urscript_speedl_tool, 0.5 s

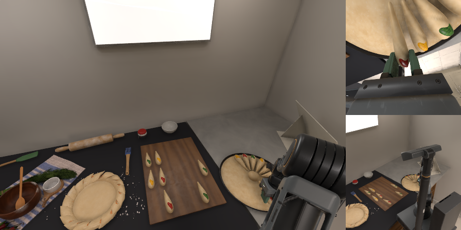R 426 681 379, -1 100 -1, 100 1 -4, 28. Base. Camera 739, 0 54 84, 100 0 0

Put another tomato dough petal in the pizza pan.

speedl(in_tool([-0.002, 0.000, 0.066, 0.00, 0.02, 0.00]), a=5)
rq_move(139)
set_base([0.000, 0.000, 0.000])
